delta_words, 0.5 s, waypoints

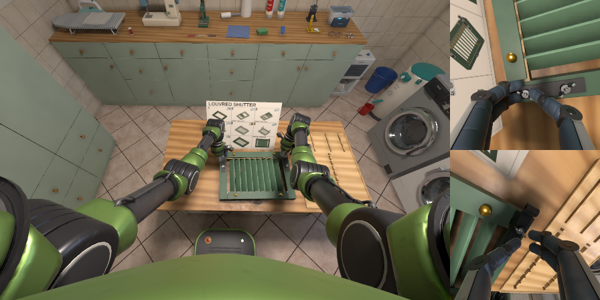R 362 881 474, 28 96 -3, 78 -21 59, 11, tips 0 -15 145, 12 14 147, -12 13 146. L -8 899 472, 25 96 13, -25 19 -95, 11, tips 0 15 145, 12 -13 147, -12 -14 146. Base. Camera 965, 0 87 49, 100 0 0

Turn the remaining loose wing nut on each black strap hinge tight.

R right 1 away 4 ccw 75 open 1t500500500i500500500m500500500 L right 0 close 1t500500501i500500500m500500500 B500500500
